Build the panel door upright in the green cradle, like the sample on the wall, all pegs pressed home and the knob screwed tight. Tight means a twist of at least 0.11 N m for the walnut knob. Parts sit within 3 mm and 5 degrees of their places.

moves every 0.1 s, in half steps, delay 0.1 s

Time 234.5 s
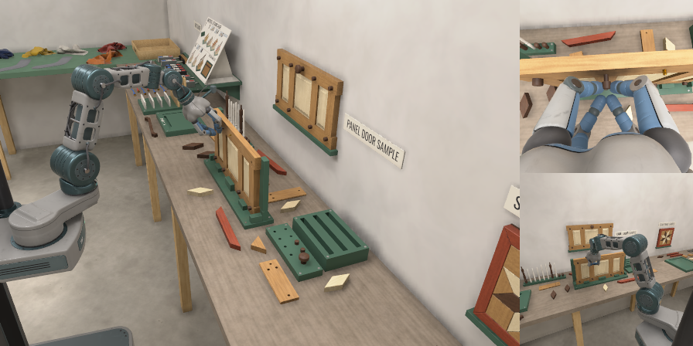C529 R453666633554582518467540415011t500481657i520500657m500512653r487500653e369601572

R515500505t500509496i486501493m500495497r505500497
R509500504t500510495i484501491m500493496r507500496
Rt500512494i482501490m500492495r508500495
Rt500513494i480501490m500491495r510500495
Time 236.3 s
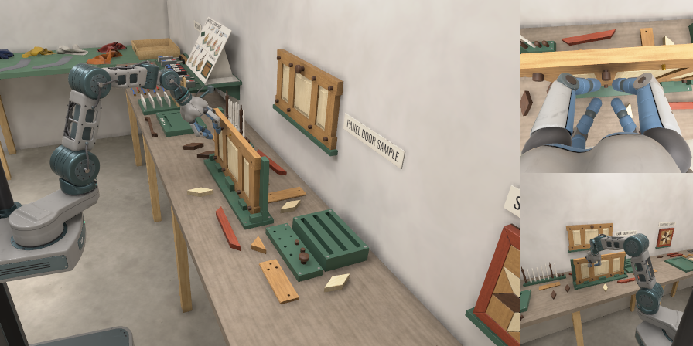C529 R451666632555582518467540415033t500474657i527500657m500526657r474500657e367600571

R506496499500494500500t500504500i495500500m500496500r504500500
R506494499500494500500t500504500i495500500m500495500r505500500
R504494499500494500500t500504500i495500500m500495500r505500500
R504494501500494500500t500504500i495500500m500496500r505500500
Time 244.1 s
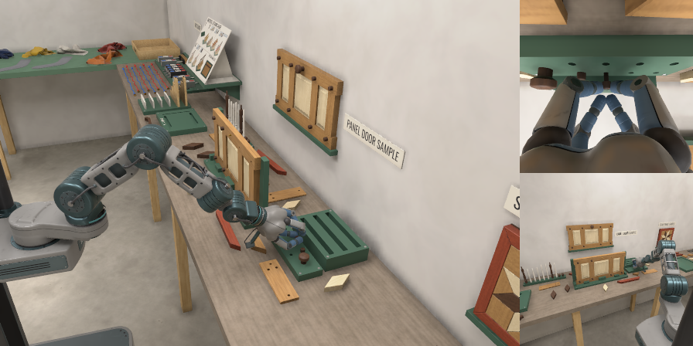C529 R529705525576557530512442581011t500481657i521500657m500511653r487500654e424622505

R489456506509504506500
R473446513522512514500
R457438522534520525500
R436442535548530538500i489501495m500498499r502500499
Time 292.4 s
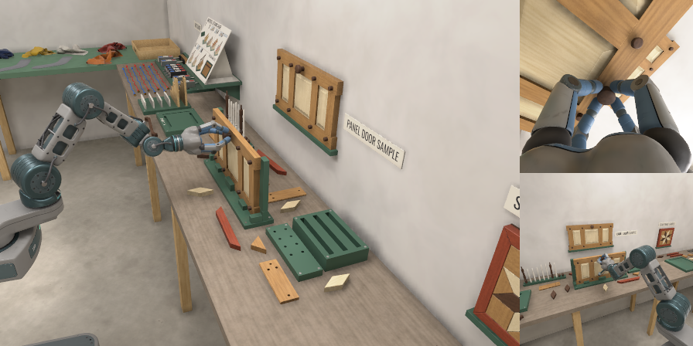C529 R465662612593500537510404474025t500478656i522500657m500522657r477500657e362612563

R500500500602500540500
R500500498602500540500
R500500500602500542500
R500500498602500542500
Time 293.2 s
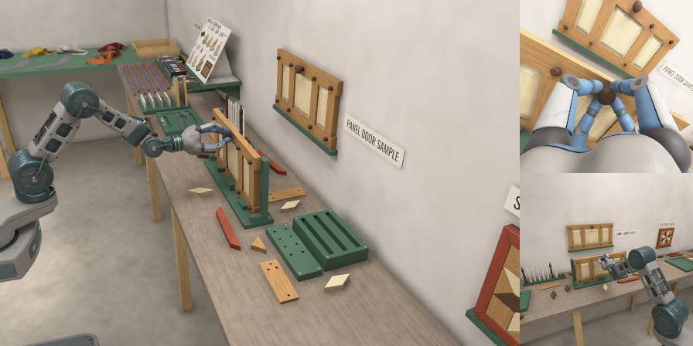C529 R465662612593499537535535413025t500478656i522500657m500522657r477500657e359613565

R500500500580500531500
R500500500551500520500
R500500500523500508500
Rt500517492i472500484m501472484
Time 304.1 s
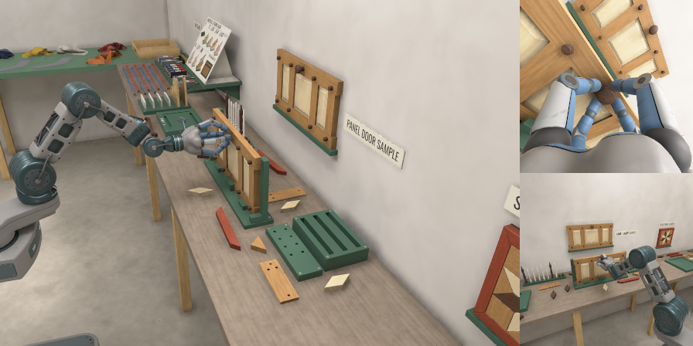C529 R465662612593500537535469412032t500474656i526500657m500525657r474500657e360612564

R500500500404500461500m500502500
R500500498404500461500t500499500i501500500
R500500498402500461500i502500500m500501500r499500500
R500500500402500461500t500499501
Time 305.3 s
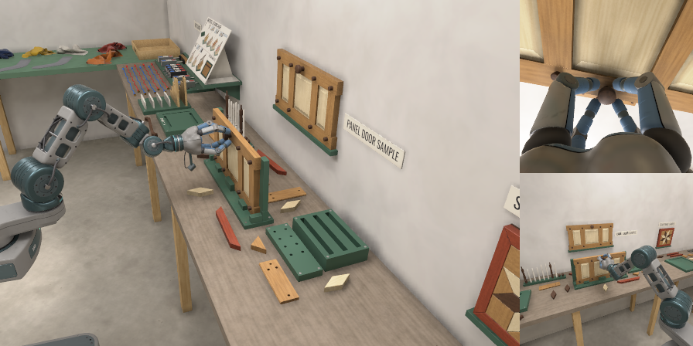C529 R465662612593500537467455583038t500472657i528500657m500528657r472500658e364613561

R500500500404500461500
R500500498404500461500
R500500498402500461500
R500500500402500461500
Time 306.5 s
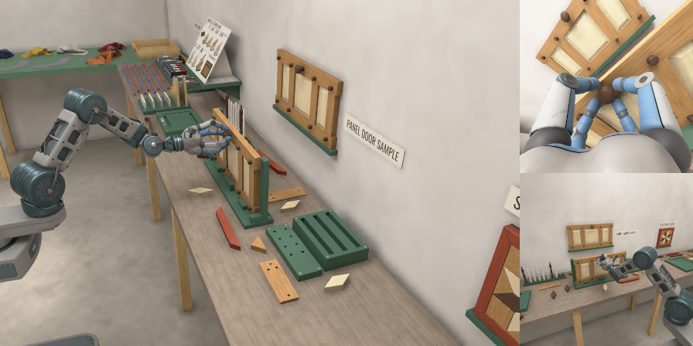C529 R465662612593500537502600496038t500472657i528500657m500528657r472500658e365615559

hold
Rt500502500i499500501m500498500r503500500
Rt500505500i496500501m500496500r506500500
Rt500505500m500496500
Rt500505500i495500500m500496500r506500500
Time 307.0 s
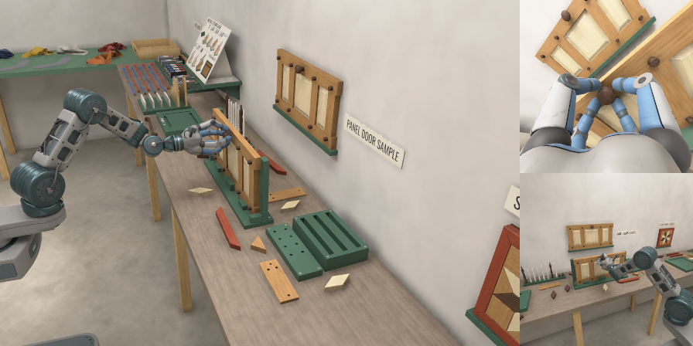C529 R465662612593500537502600496032t500475658i526500658m500526657r475500658e365615559

Rt500501500i494500500m500496501r501500500
Rt500502499i497500498m500498499r504500498
Rt500510495i486500493m500487494r516500492
Rt500516492i478500488m500479488r524500487
Rr523500488
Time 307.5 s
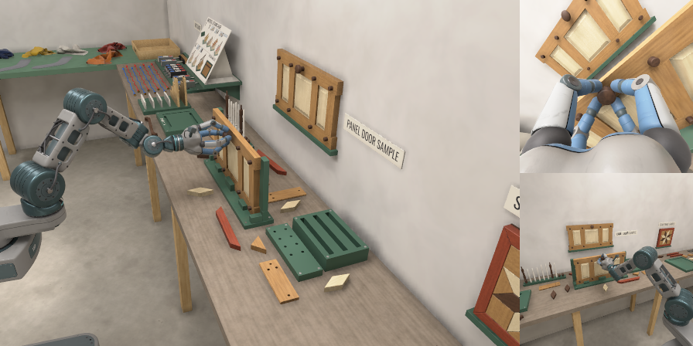C529 R465662612593500537502600496027t500477657i523500657m500524657r477500658e365615559

Rt500513494m500480490
Rr522500489
R500500498521500508500
R500500498549500520500
R500500500574500530500t500514494m500480490
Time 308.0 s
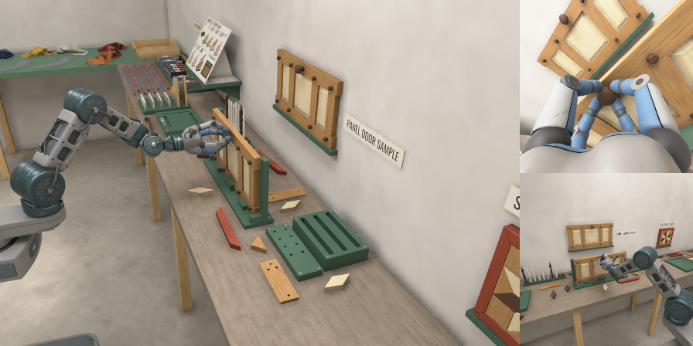C529 R465662612593500537498600507026t500478657i523500657m500523657r478500657e365615559

R500502500589500535500t500516492i476500487m500477487r525500486
R498502500596500539500t500518491i473500485m500474485r528500484
R500500500600500540500i471500484m500472484r530500483
R500500500600500540500i472500484
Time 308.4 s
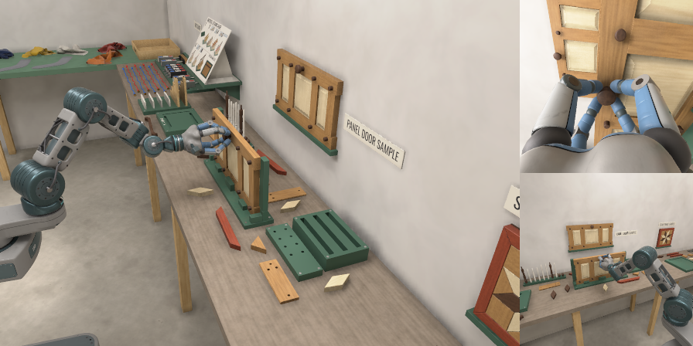C529 R465662612593500537474571566026t500478657i523500657m500523657r478500657e365615559

R500500500598500539500t500518491
R500500500598498541500
R500500500600498542500
R500500500600500540500
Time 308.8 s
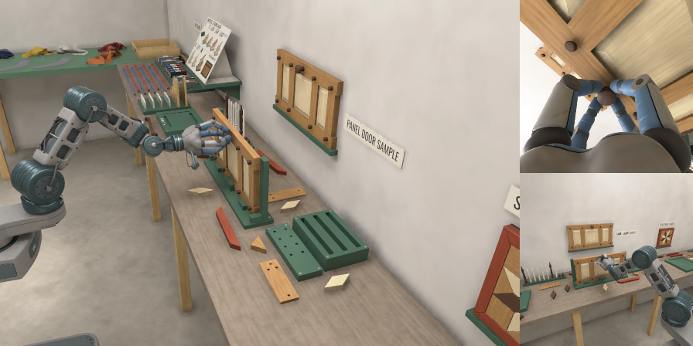C529 R465662612593500538462498593026t500478657i522500657m500523657r478500657e365614560

R500500500598500539500
R500500500598500539500
R500500500600500542500
R498500500600500542500
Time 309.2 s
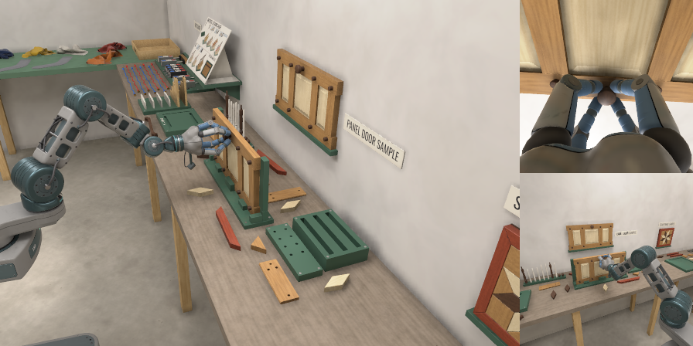C529 R465662612593499537474427563026t500478657i522500657m500523657r478500657e364614561

R498500500600500540500
R500500500598500539500
R500500500598500539500
R500500500600500540500
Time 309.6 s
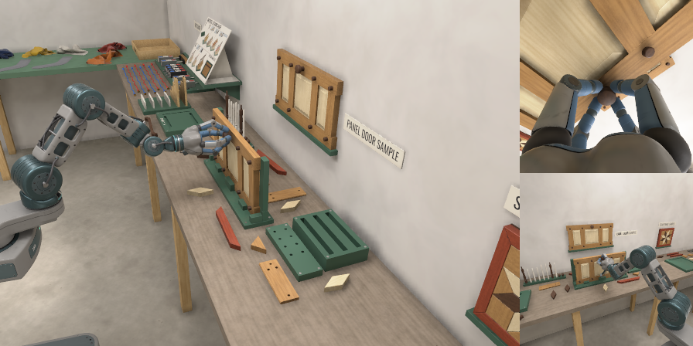C529 R465662612593500537501400496026t500478657i523500657m500523657r478500657e363613562

R500500500600500540500
R500498500598498539500
R500498498598498539500
R500500498600500540500
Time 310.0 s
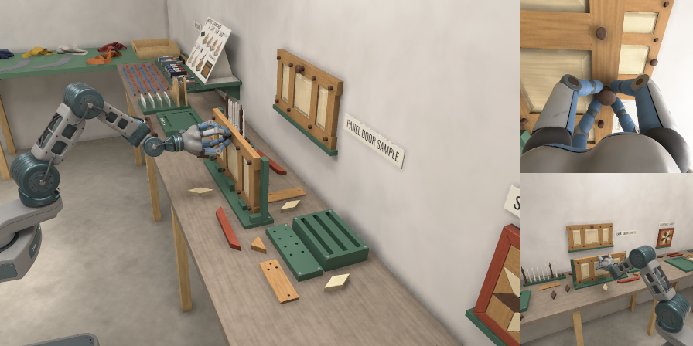C529 R465662612593500537528434430026t500478657i522500657m500523657r478500657e362613563

R500500500600500540500
R498500500598500541500
R500500498598500541500
R500500498598500539500
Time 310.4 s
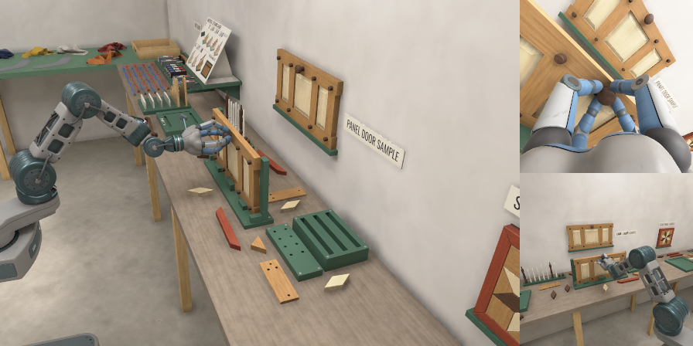C529 R465662613593500537537508407026t500478657i522500657m500523657r478500657e360612564

R500500500598500539500
R500500498591500536500
R500500498578500531500
R500500498551500520500
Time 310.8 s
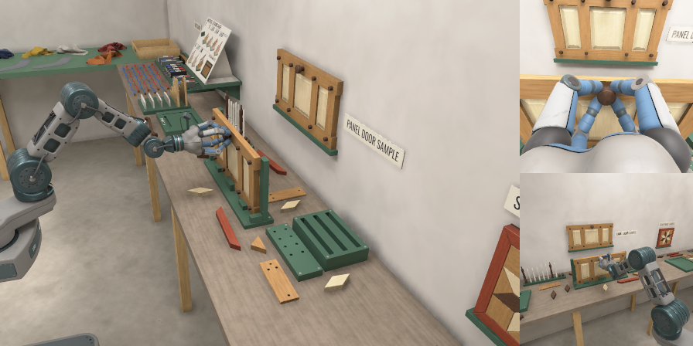C529 R465662612593499537526574437026t500478657i522500657m500523657r478500657e359613565

R500500498521500508500
Rm499473484r529500483
Rt500512495i480499490m499480490r521499489
Rt500511495i482499491m499482491r519499490
Rt500505498i492500496m500492496r509500496
Rt500500499i501500500m500501500r499500500
Rt500498500i502500500m500502500r498500500
Rt500496500i503500500m500503500r497500500
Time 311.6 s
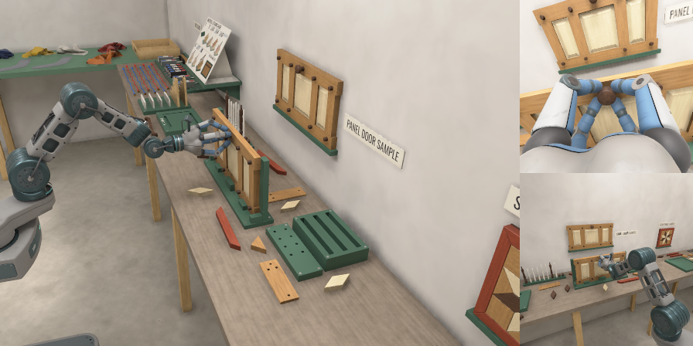C529 R465662612593499537521584450029t500477657i524500657m500524657r476500658e358613565

hold
Ri502500500
hold
hold
R500500502481500492500
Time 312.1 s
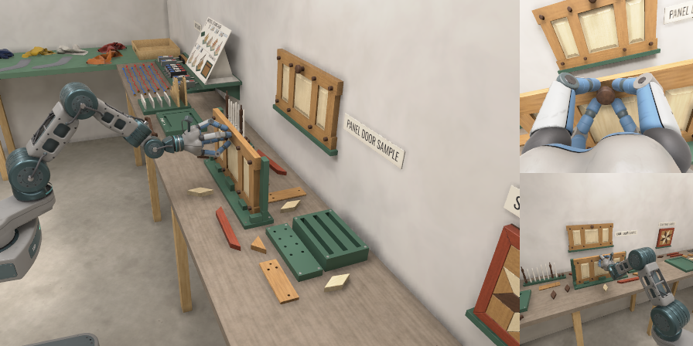C529 R465662612593499537521584450035t500473657i527500657m500527657r474500658e358613565

R500500502454500483500
R500500500432500473500r498500500
R498498500417500466500t500499500i501500500m500501500
R500498500409500464500
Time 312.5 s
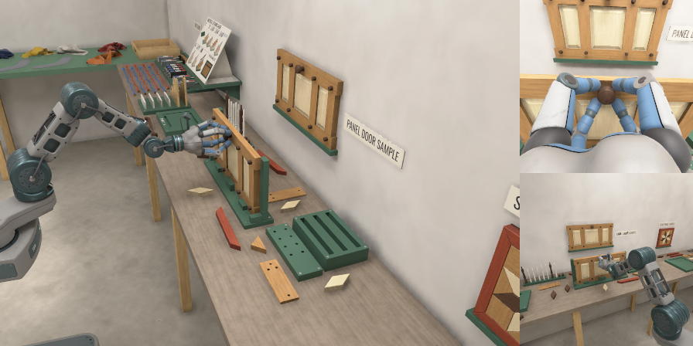C529 R465662612593500537529562428035t500473657i527500657m500527657r474500658e359613565

R500500500407500464500
R500500498407500462500i501500500
R500500500407500462500m500501501
R500500500407500464500
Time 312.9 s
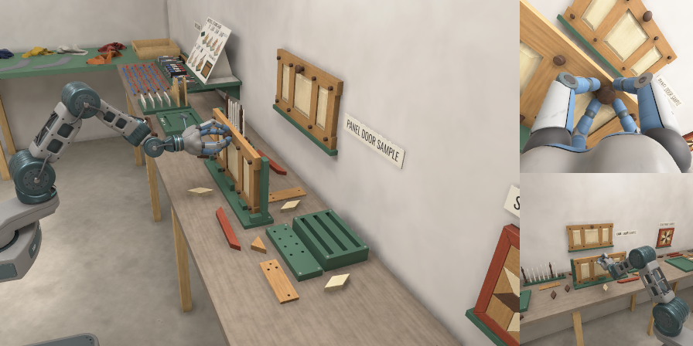C529 R465662612593500537537493407037t500472657i528500657m500528657r472500658e360612564

R500500500409500464500
R500500500409500462500
R500502500408500462500
R500500500407500464500
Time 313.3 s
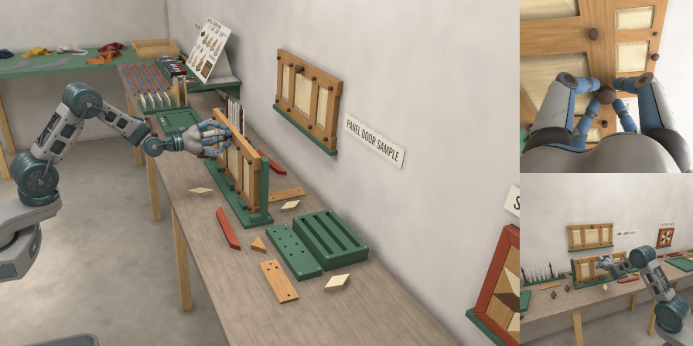C529 R465662612593500537525428436038t500472657i528500657m500529658r472500658e362612564

R500498498409502464500
R500498498417500466500
R500500502428500470500
R500500500453500481500
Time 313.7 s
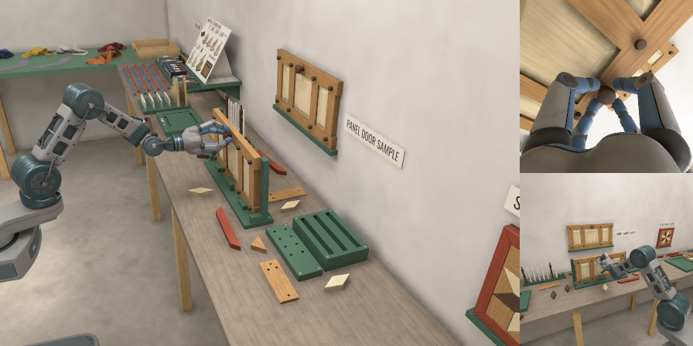C529 R465662612593500537501400496038t500472657i528500657m500529658r472500658e363613563

hold
R500500500496500499500
hold
hold
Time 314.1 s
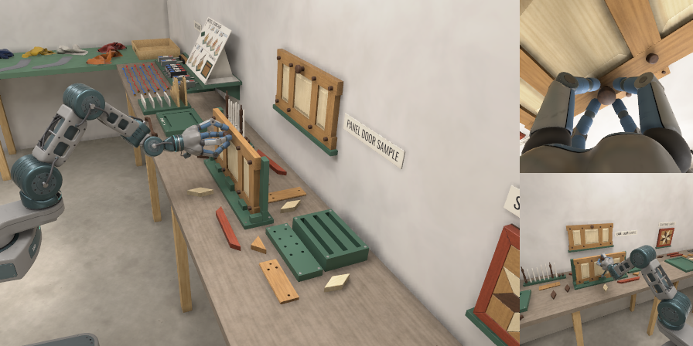C529 R465662612593500537493402518038t500472657i528500657m500529658r472500658e363613562

Rt500501501i498500500m500497500r503500500
Rt500504501i495500500m500494500r505500500
Rr505500500
Rt500506500i495500500m500494500r505500500
Rt500506500i495500500m500499500r501500500
Rt500502499i498500499m500496498r503500499
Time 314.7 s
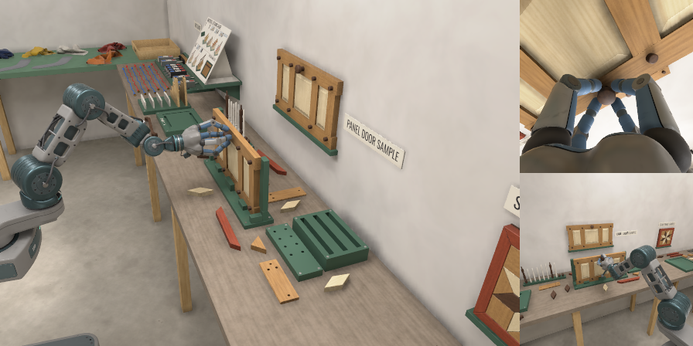C529 R465662612593500537493402518030t500476658i524500658m500524658r476500658e363613562

Rt500507496i490500495m500487494r512500495
Rt500510494i485500492m500481491r518500491
Rm500483492r516500492
hold
R500500500502500500500
R500500500521500508500
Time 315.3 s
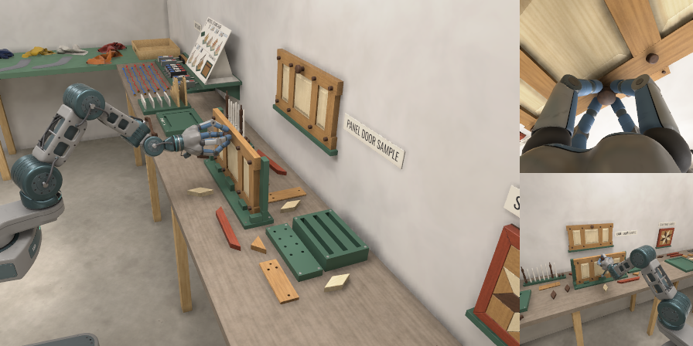C529 R465662612593500537493402517026t500478657i523500657m500523658r477500657e363613562

R500500500549500520500
R498500498574500530500m500483492r516500493
R498500498591500538500t500511495i484500492m500481491r518500491
R500500498598500539500t500512494i481500491m500479489r520500490
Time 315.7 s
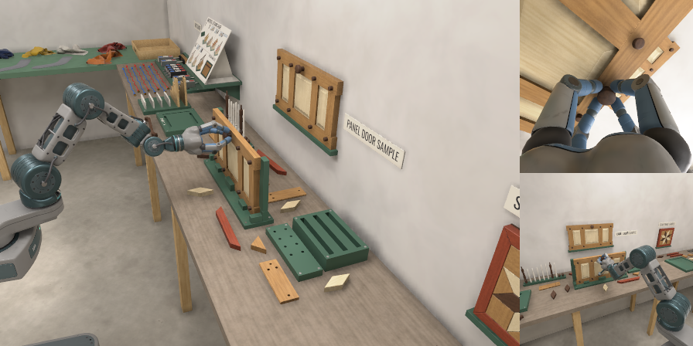C529 R465662612593500537509403476026t500478657i523500657m500523658r477500657e363613563

R500500500600500540500t500513494i480500490m500478489r521500489
R500500500600500540500
R500500500600500540500
R500500500600500540500
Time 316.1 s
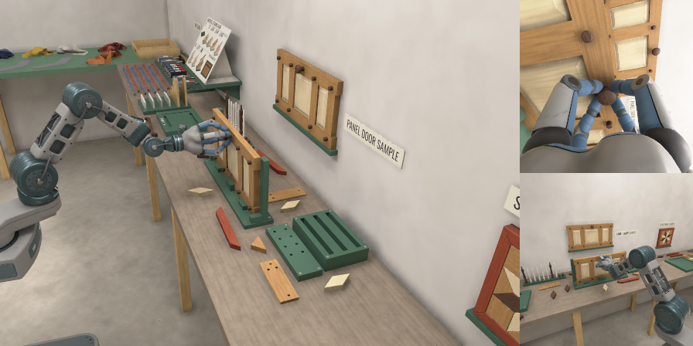C529 R465662613593499537532451419026t500478657i522500657m500523657r478500657e361613564

R500500498600498542500
R500500498600498542500i481501490m500479489
R500500500600500540500t500509496i486501493m500484492r515501493
R500500500591500536500t500510495i484501492m500482491r517501492
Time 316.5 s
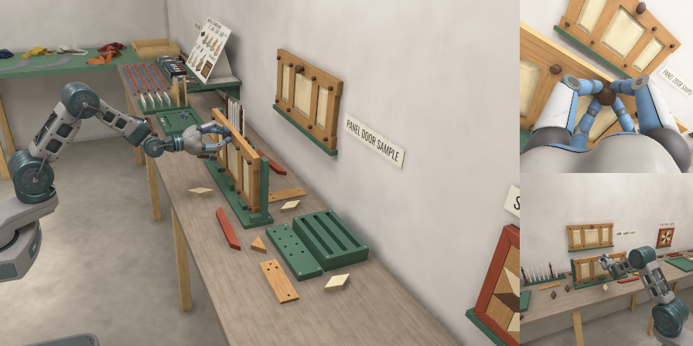C529 R465662612593500537536529411021t500480656i520500656m500520656r480500656e360612564

R500500500580500531500t500509496i485501493m500484492r516501492
R500500498553500522500t500510496i483501492m500482491r517501491
R498500500522500510500
R498500500507500503500
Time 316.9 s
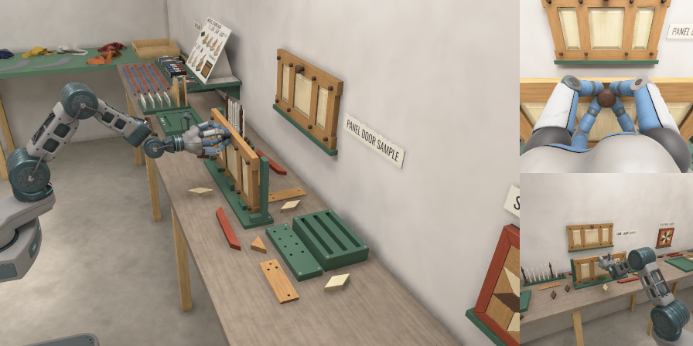C529 R465662612593499537526572436020t500481656i520500656m500519656r481500656e358613565

hold
Rt500509496i485500492m500484492r516500492
R500500498t500504498i493500497m500493497r507500497
Rt500499500i501500500m500501500r499500500
Rt500497500i503500500m500503500r497500500
Rt500495500i505500500m500505500r495500500
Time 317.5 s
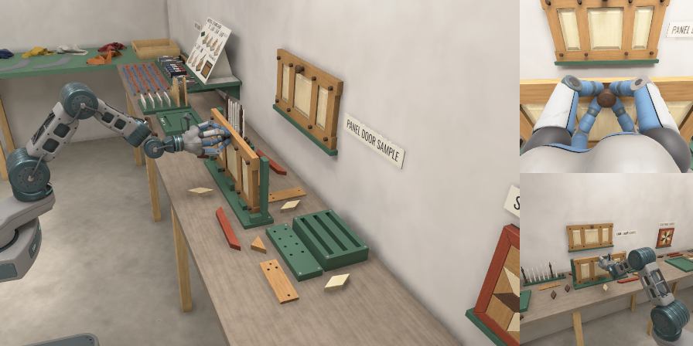C529 R465662612593499537526572436021t500480656i520500656m500520656r480500656e358613565

Rt500485501i515500501m500514500r486500500
Rt500474501i527500501m500525500r475500500
Rt500479501i521500501m500520501r480500501
Rt500489501i512500501m500512501r488500501
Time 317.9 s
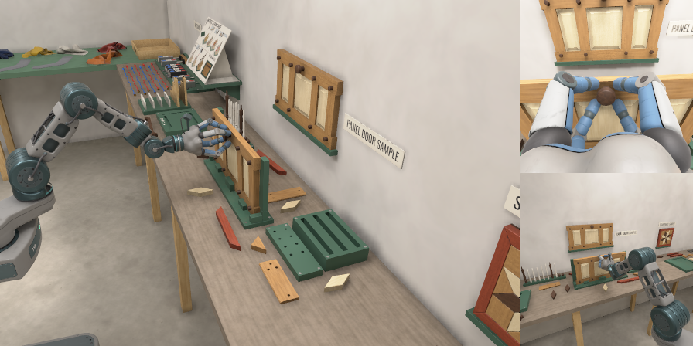C529 R465662612593500537526573437048t500466657i533500657m500533657r467500657e358613565

Rt500499500
hold
R493500497t500501500i499500500
R481500492
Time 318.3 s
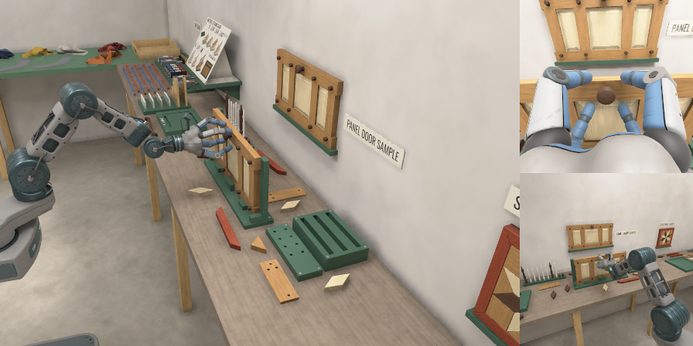C529 R465662612593500537526573437071t500455657i545500658m500545658r455500658e358613565

R471498490
R468498488
R459498482
R449496478
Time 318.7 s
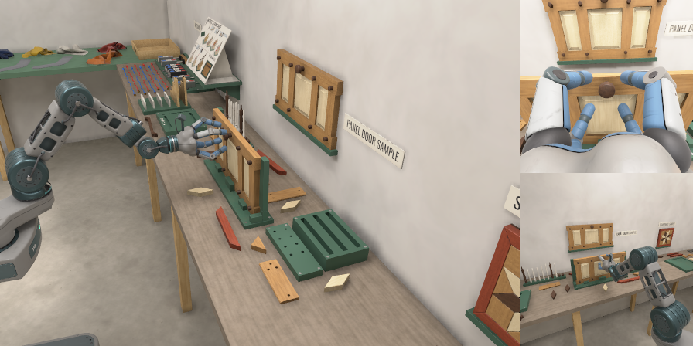C529 R460662610593500537526573437071t500455657i545500658m500545658r455500658e355611564

R441492477
R439492476
R449494480
R460494484
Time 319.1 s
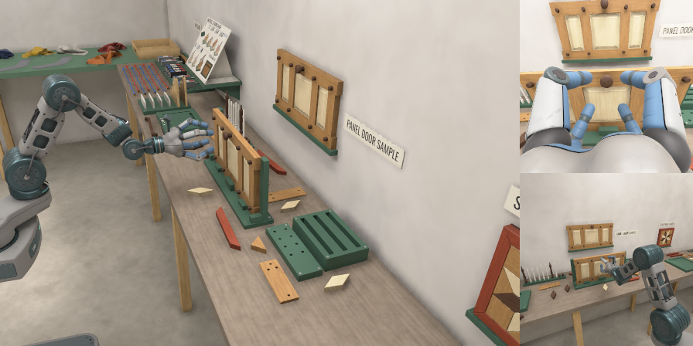C529 R448661605593500538526573437071t500456657i545500658m500545658r455500658e346606562

R478496490
R491498496
hold
hold
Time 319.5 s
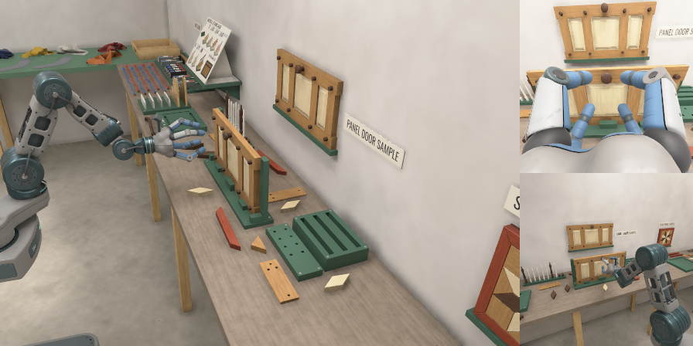C529 R442660603593500537526573437071t500456657i545500658m500545658r455500658e342604561

hold
hold
hold
hold
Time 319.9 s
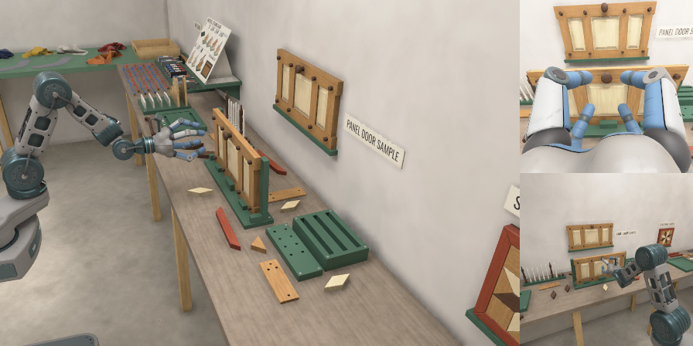C529 R442660603593500537526573437071t500456657i545500658m500545658r455500658e342604562

hold
hold
hold
hold
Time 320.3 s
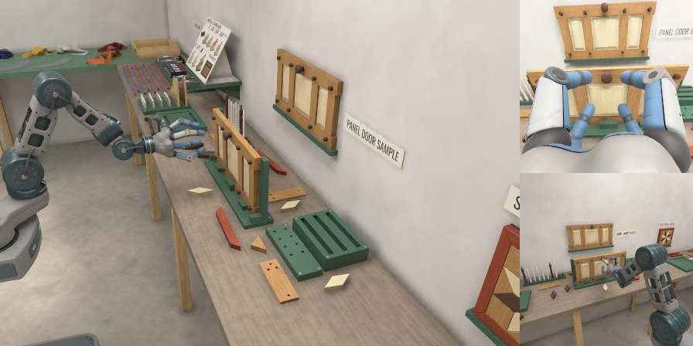C529 R442660603593500537526573437071t500456657i545500658m500545658r455500658e342604562

done
